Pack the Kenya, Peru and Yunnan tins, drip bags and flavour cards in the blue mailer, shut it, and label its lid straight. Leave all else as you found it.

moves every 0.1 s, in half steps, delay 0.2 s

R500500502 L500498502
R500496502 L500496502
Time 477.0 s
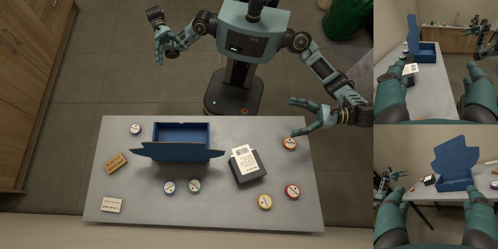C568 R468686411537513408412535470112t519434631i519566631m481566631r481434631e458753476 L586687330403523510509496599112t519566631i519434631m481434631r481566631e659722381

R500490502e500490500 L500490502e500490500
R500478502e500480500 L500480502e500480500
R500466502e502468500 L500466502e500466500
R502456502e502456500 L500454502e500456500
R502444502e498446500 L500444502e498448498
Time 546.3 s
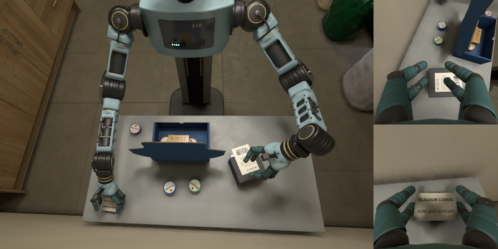C568 R401730252491567426401500512075t519454631i519546631m481548631r481452630e408687369 L543681284443581484473500596032t519524631i519477631m481477631r481524631e587670361

R437452595516486498500m500489500
R439456613518484498500m500489501r500512501
R449460623518484498500m500488501
R467464628518486500500r500513501
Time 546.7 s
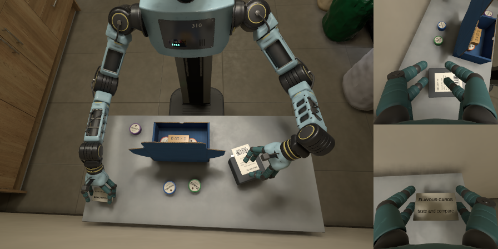C568 R392722263495572431400500507075t519454631i519546631m481548630r481452631e398688376 L543681284443581484473500596032t519524631i519477631m481477631r481524631e587670361

R489464630516486500500m500487501r500513501
R515466630514488500500r500514500
R539468626512488500500m500486500
R565470615512490500500m500485500r500515500e469490574
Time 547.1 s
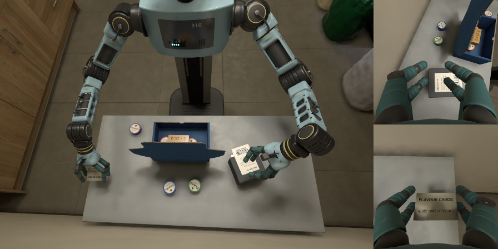C568 R387716284500578437400500499075t519454631i519546631m481548631r481452631e385687392 L543681284443581484473500596032t519524631i519477631m481477631r481524631e587670361

R585474603510492500500e481494558
R603476589508494500500m500484500r500515500e492500540
R615480579r500516500
R623482567m500483500
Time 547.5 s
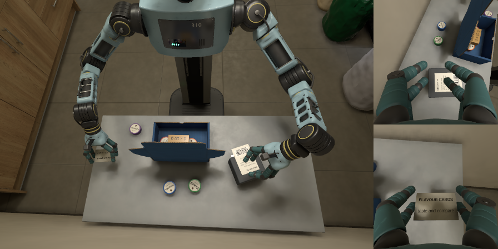C568 R398711302503581442400499494075t519454631i519546631m481548631r481452631e379686405 L543681284443581484473500596032t519524631i519477631m481477631r481524631e587670361

R629484557500498498500
R631484547498500498500m500482500r500517500
R634486540496502498500m500481500
R636486534492504498500r500518500
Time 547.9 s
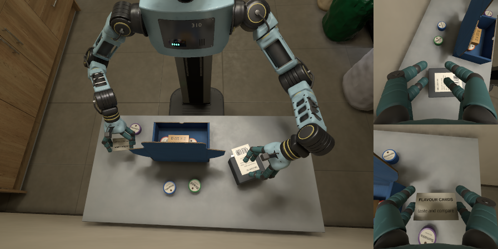C568 R417708313504582442400499493075t519454631i519546631m481548631r481452631e381688409 L543681284443581484473500596032t519524631i519477631m481477631r481524631e587670361

R636488528490504498500e566542455
R638490522488504498500m500480499e575540451
R638492518488506498500r500519499e585540449
R638494514486508498500m500479499e595538451
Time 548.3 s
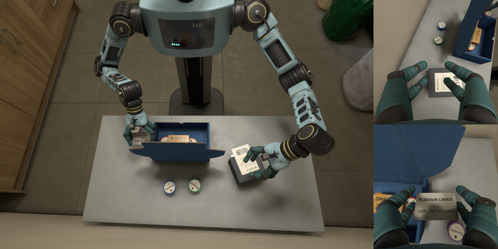C568 R440707318502579439400499495075t519454631i519546631m481548631r481452631e390695403 L543681284443581484473500596032t519524631i519477631m481477631r481524631e587670361

R636496510484510498500r500520499e602532455
R622500505484510498500m500479499e594524463
R598506501486508498500m500478499r500521499e576516473
R566508499
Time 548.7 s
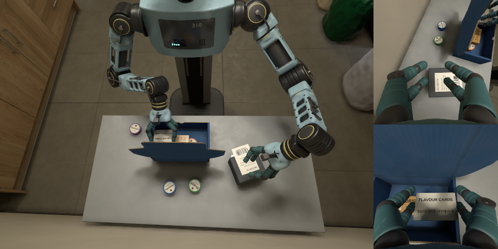C568 R462706319499574433400499501075t519454631i519546631m481548631r481452631e405702395 L543681284443581484473500596032t519524631i519477631m481477631r481524631e587670361

Rr500522499
Rm500477499
Rr500523499
Rm500476499
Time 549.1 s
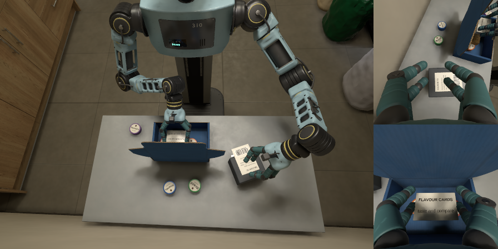C568 R473707319497571429400500504075t519454631i519546631m481548631r481452631e415704391 L543681284443581484473500596032t519524631i519477631m481477631r481524631e587670361

Rr500524499
hold
Rm500475498
Rr500525498
R496498502
Rm500474498r500526498
hold
Rr500527498
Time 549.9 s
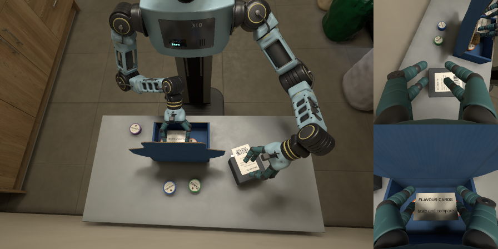C568 R473707319498571429400500503075t519454631i519546631m481547631r481452631e415704391 L543681284443581484473500596032t519524631i519477631m481477631r481524631e587670361

R498500502m500473498
hold
R498502502r500528498
R498520502m500472498
R498540502r500529498
R498554502
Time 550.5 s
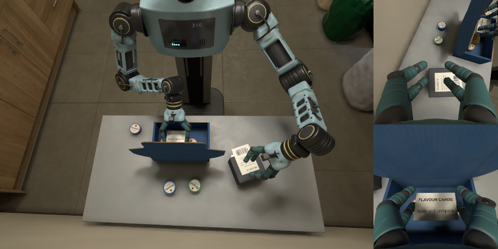C568 R473707319498571429400500503075t519454631i519546631m481547631r481452631e415704392 L543681284443581484473500596032t519524631i519477631m481477631r481524631e587670361

R498558502m500471497
R498548504r500530497e488500514
R498536504
R498520504m500470497
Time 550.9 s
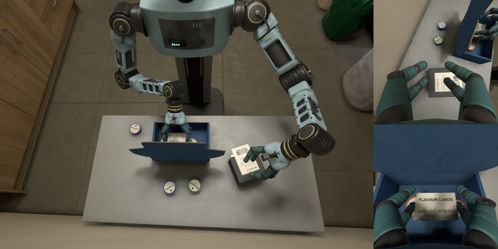C568 R473716319498571429400500503075t519454631i519546631m481547631r481452631e414705395 L543681284443581484473500596032t519524631i519477631m481477631r481524631e587670361

Rr500531497
hold
Rm500469497r500532497
hold
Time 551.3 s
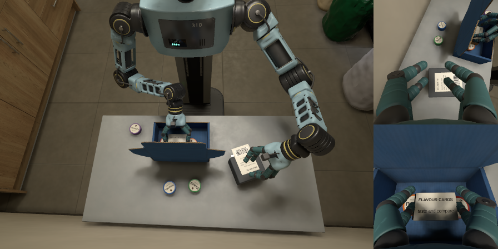C568 R473719319498571429400500503075t519454631i519546631m481547631r481452631e412705396 L543681284443581484473500596032t519524631i519477631m481477631r481524631e587670361

hold
Rt500488500i500512500m500480502r500521502
R500500500t500487500i500513500m500484503r500517503
Ri500511500m500486504r500515504
Rm500487503r500513503
R498502500m500489502r500511502
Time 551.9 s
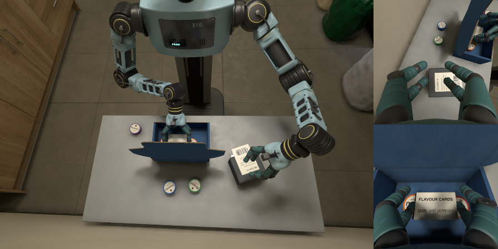C568 R473719319498571429400500503096t519443631i519556631m481548633r481452633e412705396 L543681284443581484473500596032t519524631i519477631m481477631r481524631e587670361

Rm500491502r500508501 L498500500
Rm500493501r500506501
Rm500495501r500504501
Rm500496500r500502500
Rm500498500r500500499
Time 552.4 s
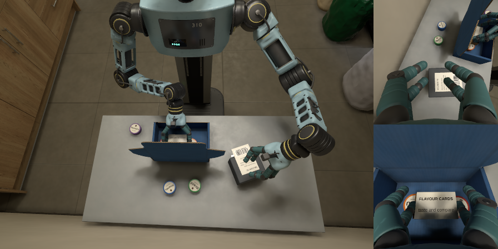C568 R473719319498571430400500503101t519441631i519559631m481549634r481451634e412705396 L543681284443581484473500596032t519524631i519477631m481477631r481524631e587670361

R498488500m500500499r500498499
R498466500m500502499r500497499
R498438502500496500500m500504499r500496499
R494414502504488502500m500507498r500494498e506488462
R486400504510476502500m500507498r500493498e497482452
R474394504516466504500m500506499e489474446
